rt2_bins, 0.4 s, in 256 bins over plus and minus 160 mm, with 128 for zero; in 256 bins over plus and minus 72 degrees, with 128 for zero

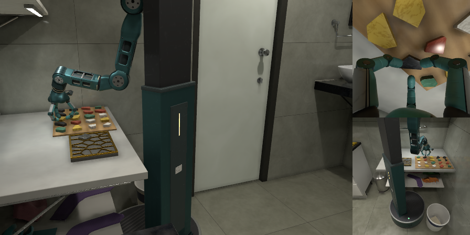R 406 211 37, -1 0 -100, -99 17 1, 42, tips 0 -29 137, 25 14 137, -25 15 136. Base. Camera -887 925 470, 59 -75 -29, -78 -62 1

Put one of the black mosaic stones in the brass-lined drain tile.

0 129 128 126 129 128 128 183 128 128 128 128 128 128 128 128 128 128 128 128
